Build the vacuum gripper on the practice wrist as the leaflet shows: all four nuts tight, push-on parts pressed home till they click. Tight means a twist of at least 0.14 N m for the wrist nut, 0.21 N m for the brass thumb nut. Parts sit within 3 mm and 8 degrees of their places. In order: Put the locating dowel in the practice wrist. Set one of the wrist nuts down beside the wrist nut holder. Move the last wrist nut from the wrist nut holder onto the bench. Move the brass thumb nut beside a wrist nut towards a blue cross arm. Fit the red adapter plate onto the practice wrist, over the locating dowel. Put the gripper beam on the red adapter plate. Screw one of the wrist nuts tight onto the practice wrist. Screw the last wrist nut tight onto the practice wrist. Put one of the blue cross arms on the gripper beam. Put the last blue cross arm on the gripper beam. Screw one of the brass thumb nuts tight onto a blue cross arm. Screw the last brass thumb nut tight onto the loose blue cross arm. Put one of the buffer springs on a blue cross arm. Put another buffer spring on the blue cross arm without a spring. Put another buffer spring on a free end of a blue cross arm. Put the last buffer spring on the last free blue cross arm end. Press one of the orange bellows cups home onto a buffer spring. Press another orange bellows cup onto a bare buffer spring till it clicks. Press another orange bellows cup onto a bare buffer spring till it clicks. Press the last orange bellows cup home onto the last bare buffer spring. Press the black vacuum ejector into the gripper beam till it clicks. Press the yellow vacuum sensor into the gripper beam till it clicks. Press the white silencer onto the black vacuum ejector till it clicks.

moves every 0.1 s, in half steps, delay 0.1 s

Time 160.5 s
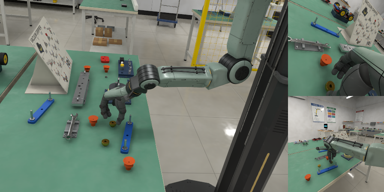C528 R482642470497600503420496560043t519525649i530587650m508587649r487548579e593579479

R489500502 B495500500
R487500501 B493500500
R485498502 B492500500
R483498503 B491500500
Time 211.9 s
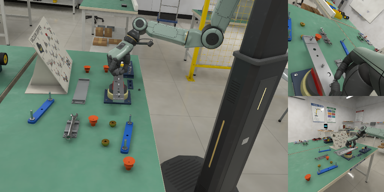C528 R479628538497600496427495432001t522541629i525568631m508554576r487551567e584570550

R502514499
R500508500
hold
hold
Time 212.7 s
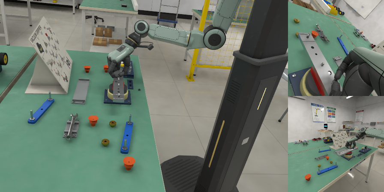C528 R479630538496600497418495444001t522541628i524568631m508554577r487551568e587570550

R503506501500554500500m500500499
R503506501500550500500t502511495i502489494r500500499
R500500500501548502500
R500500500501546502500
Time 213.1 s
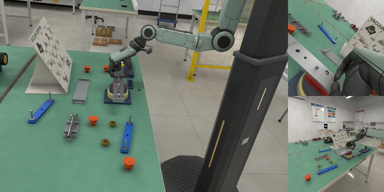C528 R480630539496600499402496480000t522541629i524567631m508554576r487552568e596571548

R502500499500546500500
R502500499500546500500
R500502500502546499500
R500500500503548501500
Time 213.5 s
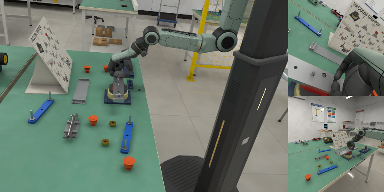C528 R480630539495600500401495515000t522541629i524567631m508554576r487552567e599571547

R502500499501550502500
R500500500500552500500
R500500500502556499500
R502500499502560499500
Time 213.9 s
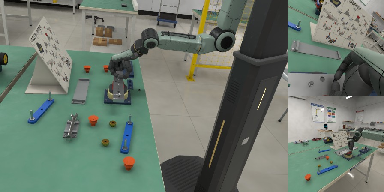C528 R480630539496600502414495551000t522541629i525567631m508554576r487552567e595571547

R502500499500562500500
R502500499500564500500
R502500499501564497500
R499500498501564497500
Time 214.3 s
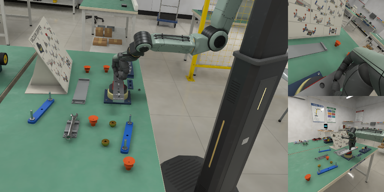C528 R481630539497600504448495585000t522541629i524567631m508554576r487552567e585570542

R499500498501564497500
R501500497502564499500
R499500498502564499500
R499500498499564498500
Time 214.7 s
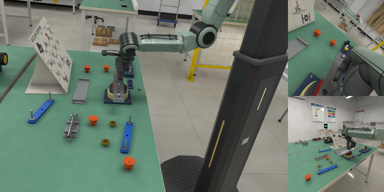C528 R481631539499600505494495600000t522541629i524567631m508554576r487552567e570566536

R499498498499564498500
R499498498501564497500
R499498498501564497500
R499498498499554498500
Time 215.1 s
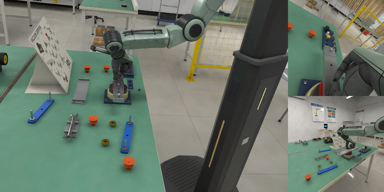C528 R482631538502600505547495588000t522541629i524567631m508554576r487552567e550556532

R500498500499528498500
hold
R500498500500502500500i502490494m500501500
Rt502509496i502492495
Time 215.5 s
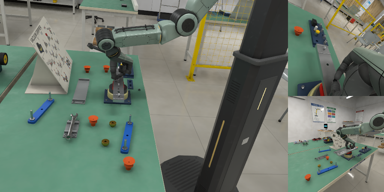C528 R482631538503600504557495582000t522541629i524567631m508554576r487552567e546554532

Rt502510495i502491494
Rt501506498i501494497
R500502500t500501500i500499500
R499502498500498500500t500499500i500501500m500499500
Ri500501500
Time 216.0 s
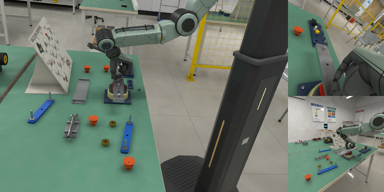C528 R482631538503600504558495582001t522541629i525568631m508554576r487552567e545553531

R500504500500490500500t500498500i500501500
R500502500500466500500t500498500i500502500
R501500502500444500500t500495500i499505500
R502500503498438501500t500495500i499509499m500499505r500498505
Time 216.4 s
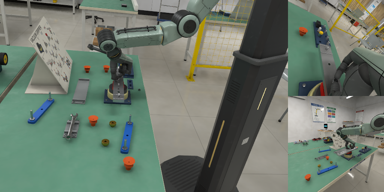C528 R481631538503600504547495588003t522540629i524570631m508554576r487552567e549556531

R504500502498436501500t500497500m500498508r500497508
R501502502501436502500t500500499i500503500m500499510r500497508
R499502503501436502500t500501500m500500508r500499507
R499500503501436502500t500501500m500501505
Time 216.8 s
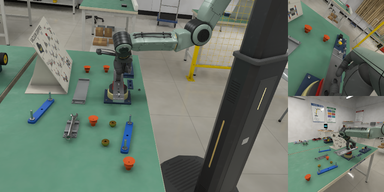C528 R481631539501600504500496600010t522536629i524578631m508552584r487549575e565564535

R499500503499436503500i500499500m500501503r500500503
R499500503499436503500
R499500503499436503500r500500501
R498502501499436503500
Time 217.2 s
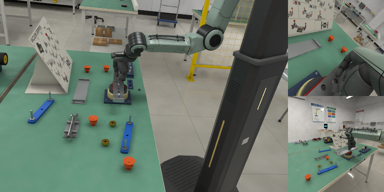C528 R481631539499600504452495588009t522536629i524576631m508553589r487548579e581569541

R498502501498438501500
R498500501498438501500
R498498501499440503500
R498500501499446503500
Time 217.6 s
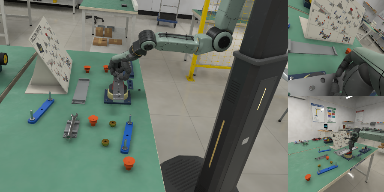C528 R481631539497600503414496551009t522537629i524576631m508553589r487548579e595571546

R498500501498450501500
R498500501498452501500
R500500500497452502500
R500500500498454501500
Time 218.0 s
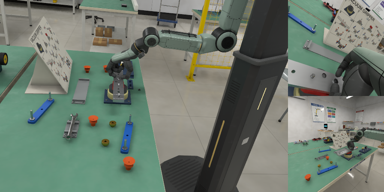C528 R480631539496600501401496514009t522537629i524576631m508553589r487548579e599571547

R498498501498456501500
R497498499498456501500
R497500499498454501500
R497500499498452501500
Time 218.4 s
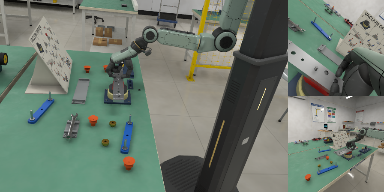C528 R480631539495600500402495479009t522537629i524576631m508553589r487548579e596571548

R498500501498450501500
R498500501500446500500
R500500500500440500500
R499498498499438498500
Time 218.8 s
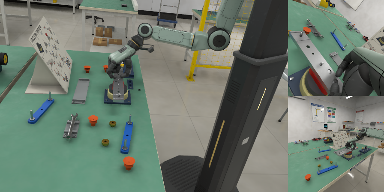C528 R480631539495600498415495447009t522537629i524576631m508553589r487548579e590570549

R497498499499436498500
R497500499499436498500
R500500500499436498500
R502498499499436498500
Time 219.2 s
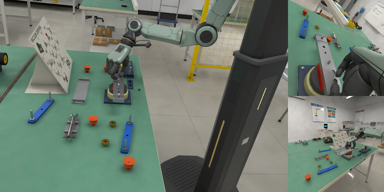C528 R479631538497600496450495414009t522537629i524576631m508553589r487548579e576568553

R501498497502436499500
R501500497502438499500
R499500498501438497500
R500500500501436497500
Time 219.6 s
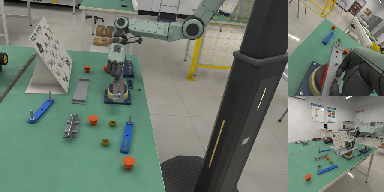C528 R480631538498600495496495400009t522537629i524576631m508553589r487548579e560562555

R502498499501436497500
R502498499501450497500
R502498499
R502500499502496499500
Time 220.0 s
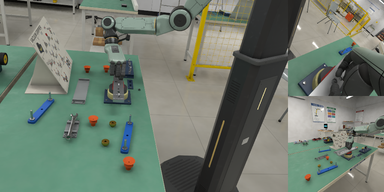C528 R480631538501600495540495409009t522537629i524576631m508553589r487548579e544554555

hold
hold
Rt500502500i500496500
Rt500504500i500495500
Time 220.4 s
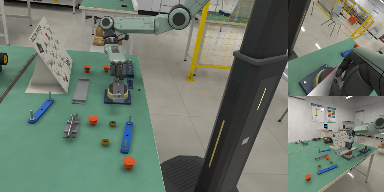C528 R480631537502600495542495409009t522537629i524576631m508553589r487548579e543553555

Ri500495500
Ri501495500
Ri501495500
Rt500502500i501494500
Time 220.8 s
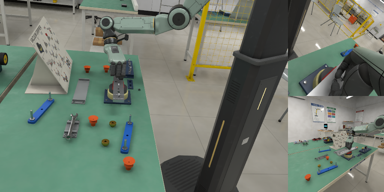C528 R480631537502600496542495409002t522541629i524570631m508553589r487548579e543553555

Rt500504500i501494500
Rt500504500i500500499
Rt500502499i500497498
Rt501506496i501493495m500500498r500500498
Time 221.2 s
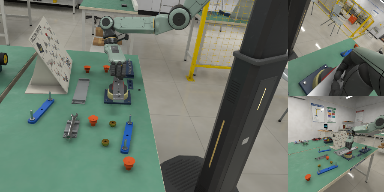C528 R480631537502600496542495409000t522542630i525568632m508553589r487548579e543553555

Rt501509495i502488494m500500496r500500496
Rt501511494i502487493
R500500500500514500500m500500496r500500496
R499502503500540500500m500500496r500500497
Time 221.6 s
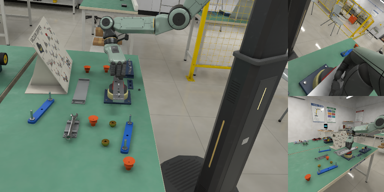C528 R480631537502600496542495409000t522542629i524568631m508553586r487548576e543553555

R498502504500558500500m500500496r500500497
R499502503500564500500m500500496r500501497
R499502503500564500500
R499502503500564500500m500500497r500501497
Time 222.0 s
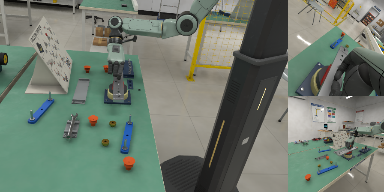C528 R480631538500600495504495400000t522542629i524568631m508553581r487549572e556560556

R499502503500564500500m500500497r500501497
R499502503501564502500
R501502502501564502500m500501497r500501498
R501502502500564500500
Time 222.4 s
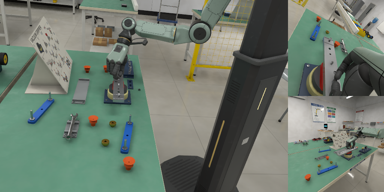C528 R480631538498600496457496410000t522542629i524568631m508553577r487550569e573567553

R501504502500564500500
R501504502501564502500
R501504502501562502500
R503504501500556500500
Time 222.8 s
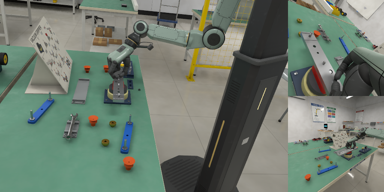C528 R480631539496600497419495441000t522542629i524568631m508554575r487551568e588570550

R503504501500552500500
R503504501500550500500
R503504501500546500500
R503506501502546499500
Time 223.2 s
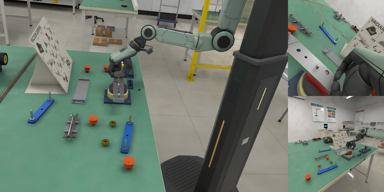C528 R480631539495600499402495483000t522541629i524568631m508554575r487551568e597571548

R503506501502546499500
R503506501502546499500
R503506501502546499500
R502506499502548499500
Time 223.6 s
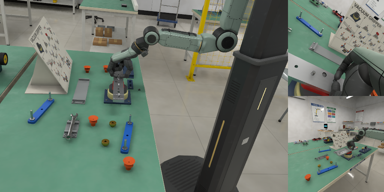C528 R480630539495600501402495518000t522541629i524568631m508554575r487551568e598571547

R503506501502550499500
R504506500500554500500
R503506498502558499500
R503506498501560497500
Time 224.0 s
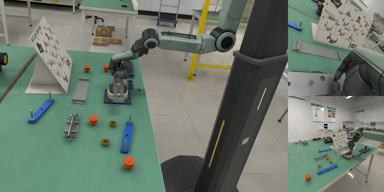C528 R481630539495600502416495554000t522542629i524568631m508554575r487551568e593571546

R503506498501564497500
R503506498501564497500
R503504498502564499500
R502504496501564497500
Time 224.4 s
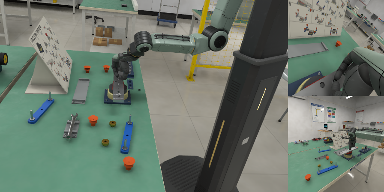C528 R481631539497600504446495584000t522541629i524568631m508554575r487551568e584569542

R501504497501564497500
R501504497501564497500
R501504497501564497500
R501504497501564497500
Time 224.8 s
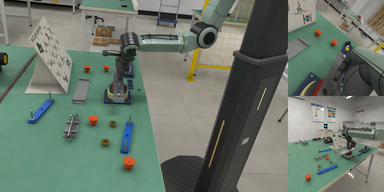C528 R481631539499600505492495600000t522541629i524568631m508554575r487551568e568565536

R500504496501564497500
R500502496499564498500
R498502497499564498500
R499502498501544497500
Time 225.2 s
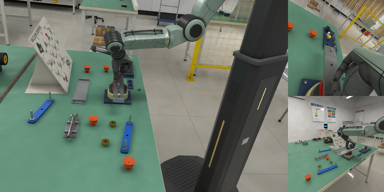C528 R482631538501600504540495592000t522541629i524568631m508554575r487551568e552558532

R499502498499518498500
hold
hold
Rt502508496i502492496r500501500
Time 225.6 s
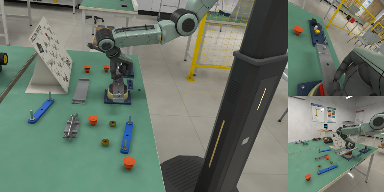C528 R482631538503600504558495582000t522541629i524568631m508554575r487551568e546554532

Rt500502499i500498499r500501500
R499502498500498500500t500499500i500501500r500499500
R500502500500494500500r500499500
R500502500500472500500t500498500i500501500
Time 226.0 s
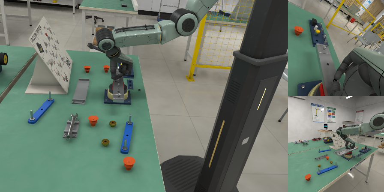C528 R482631538502600504557495582001t522541629i524568631m508554575r487551568e546554532

R500502500500450500500t500498500i500502500
R503502501500440500500t500496500i499504500
R502500503500436500500t500494500i499509499m500499505r500499504
R501500502501436502500t500496500m500498509r500499506
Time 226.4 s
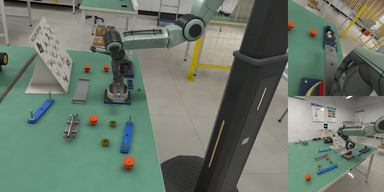C528 R482631538502600504522495597006t522538629i524572631m508554575r487551568e560561533

R499502503501436502500t501499500i500504499m500498509r500500508
R499502503501436502500i500499500m500500507r500499507
R498500501499436503500m500500505r500499506
R500500500499436503500t500501500m500501504
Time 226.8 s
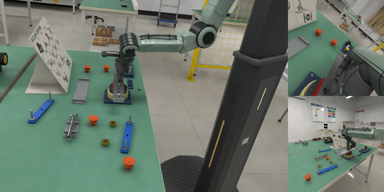C528 R481631539500600505480495598010t522536629i524577630m508552585r487550576e572566537

R501500502498436501500
R499500503498436501500
R497500502499436503500
R498500501499436503500
